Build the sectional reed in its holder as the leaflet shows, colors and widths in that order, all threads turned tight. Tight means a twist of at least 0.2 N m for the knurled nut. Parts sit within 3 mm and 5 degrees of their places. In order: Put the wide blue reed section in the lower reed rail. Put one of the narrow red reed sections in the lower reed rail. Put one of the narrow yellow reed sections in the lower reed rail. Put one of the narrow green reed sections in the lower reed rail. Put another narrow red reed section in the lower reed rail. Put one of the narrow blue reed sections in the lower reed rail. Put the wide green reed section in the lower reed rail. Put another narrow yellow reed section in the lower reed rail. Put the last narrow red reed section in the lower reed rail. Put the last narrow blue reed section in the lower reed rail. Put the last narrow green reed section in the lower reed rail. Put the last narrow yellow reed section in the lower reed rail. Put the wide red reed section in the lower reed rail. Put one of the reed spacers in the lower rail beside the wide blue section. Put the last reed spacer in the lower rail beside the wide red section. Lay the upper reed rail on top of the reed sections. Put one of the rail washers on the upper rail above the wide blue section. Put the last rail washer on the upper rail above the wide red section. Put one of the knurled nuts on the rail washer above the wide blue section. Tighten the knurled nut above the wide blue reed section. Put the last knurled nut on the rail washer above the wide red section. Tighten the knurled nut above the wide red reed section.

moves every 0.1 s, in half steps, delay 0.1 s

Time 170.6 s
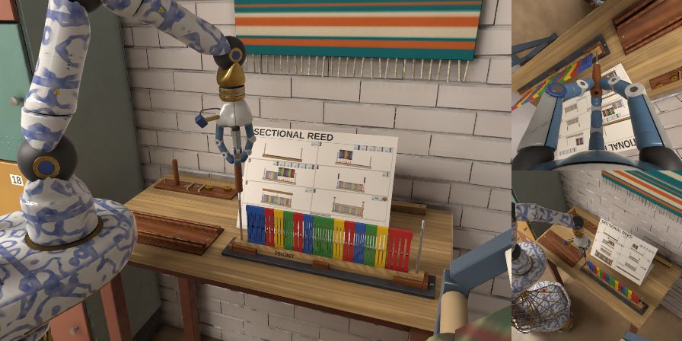C524 R485600502502600501488499599012t500487646i511506646m487507646e419501469

hold
R499500498501500502500
R499498498503500503500
R500498500503500503500
hold
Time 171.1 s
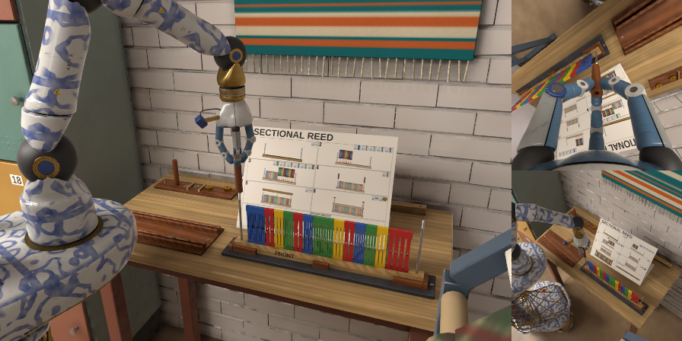C524 R485600502501600502488498599011t500487645i511507646m487507646e419501469

hold
R502504499
R502506499501500502500
R500508500
R501506502
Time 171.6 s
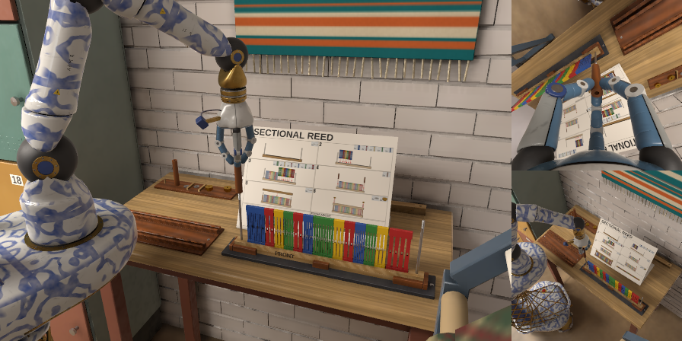C524 R485601502500600503488497599011t500487645i511507646m487507646e420501469

R500504500
hold
hold
hold
R500506500
R500514500
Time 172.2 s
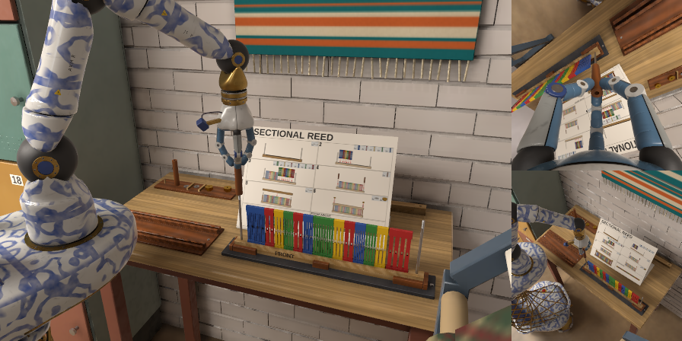C524 R485602502500600503488497599011t500487645i511507646m487507646e421501469

R500518500t499511494i486492492m517491490
R500520500t499511494
R500520500t499511494
R500516500t499510495i486493492
R500512500t499510495m516492491
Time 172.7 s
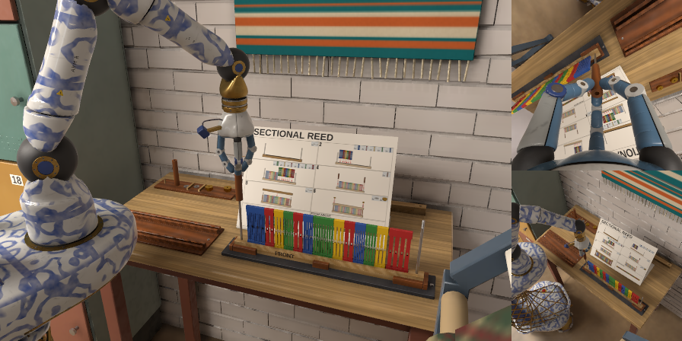C524 R485606502500600503488497599011t500488645i511507646m487508646e423502470

hold
R500510500500500500500
hold
hold
R501510502
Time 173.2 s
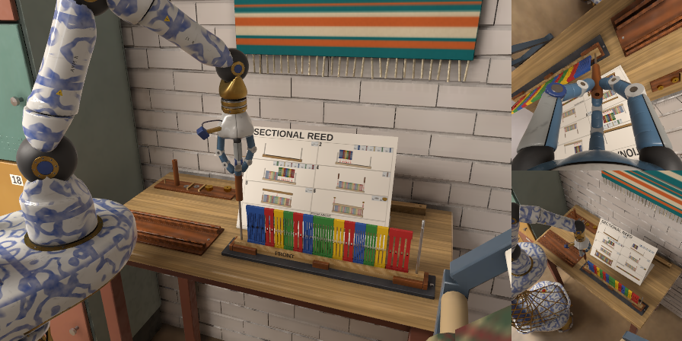C524 R485607502500600504488496599011t500488645i511506646m487508646e423502470

R503512501
hold
R501506502
R497500503t499510495i486494492m516490490
R496500502
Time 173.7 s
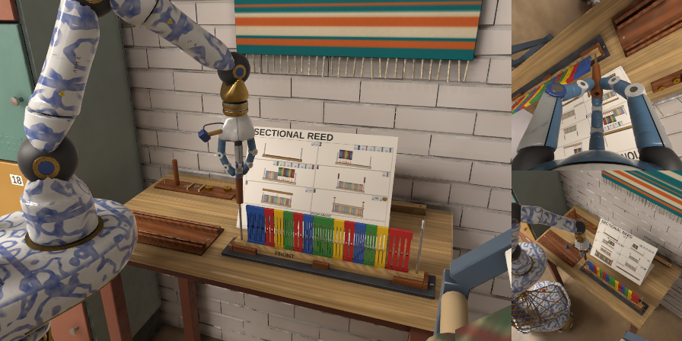C524 R486608502500600503488497599011t500488645i511506646m487508646e424503470

R497502499t499510495
Rt499510495
R498500496t499510495
Rt499510495
R501502497t499510495
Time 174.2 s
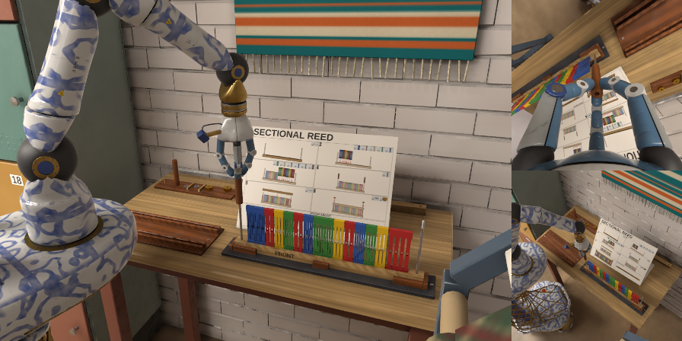C524 R485609502500600503488497599011t500487645i511506646m487508646e423503470

R504502498t499510495i486495492
R503502501t499510495
Rt499510495
R499500503t499510495
Rt499510495
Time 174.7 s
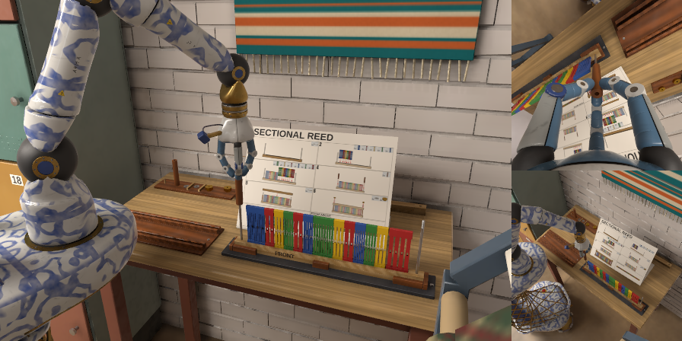C524 R485609502500600503488497599011t500487645i511507646m487508646e424503470

Rt499510495
Rt499510495
R500502500t499510495
R500512500t499510495
R500524500t499509495
R500542500t499509495
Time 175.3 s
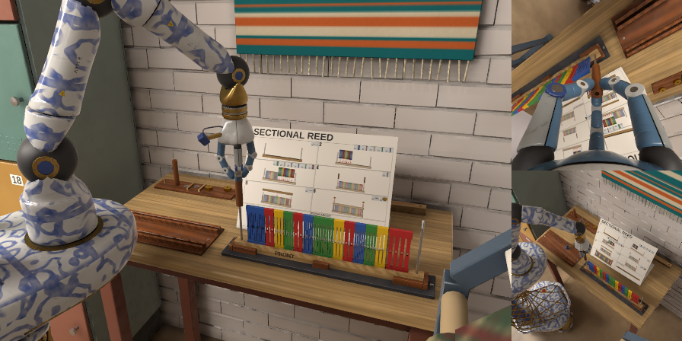C524 R485611502500600503488497599011t500487645i511507646m487508646e424503470

R500560500t499509495
R500568500t499510496i487495493
R500568500t499510496
R500564500t499510496
R500558500t498510495
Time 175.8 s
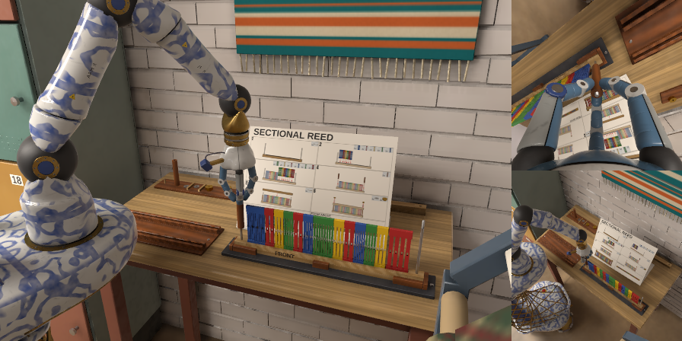C524 R485628502500600503488497599011t500487646i511507646m487508646e433508473

R500542500t498510495
R500526500t498510495
Rt498510495m517491490
R499504498t498509495
Rt498509495
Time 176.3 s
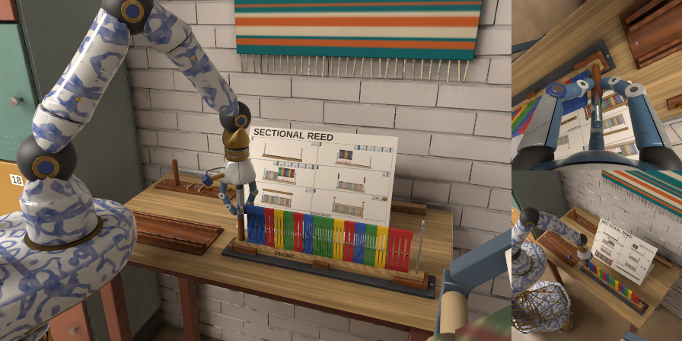C524 R485636502500600503488497599011t500488645i511507646m487508646e439512476

Rt498509495
Rt499507497i490496495m512493494
Rt500502499i496499498m504498498
Rt500499500i501500500m499500500
Rt500499500i501501500m499500500
R500502500t500498500i502501500m499501500
Rt500498500i502501500m499501500
Rt500494500i506504500m495503500
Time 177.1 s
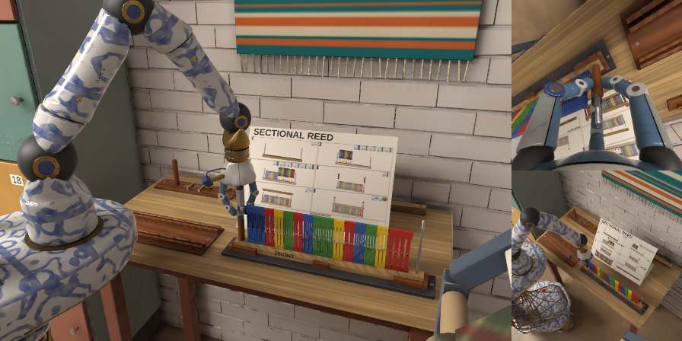C524 R485637502500600503488497599016t500485645i513508646m485509646e439512476

Rt500489501i509505500m491505500
Ri508505500m493504500
Rt500493501
hold
hold
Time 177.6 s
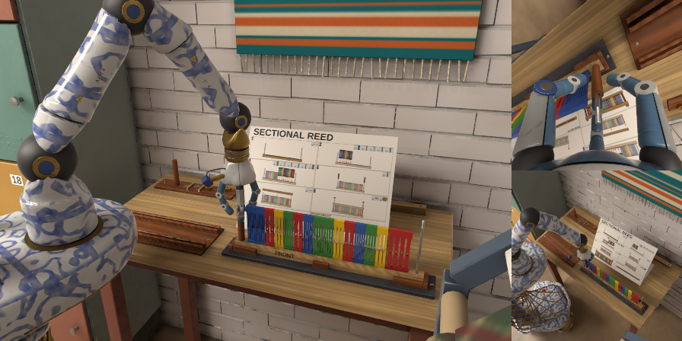C524 R485636502500600503488497599037t500473647i523513646m477514646e439512476

Rm500500501
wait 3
R500498500
R500486500
R498472501
R485454511500504500500
R470446525500510500500
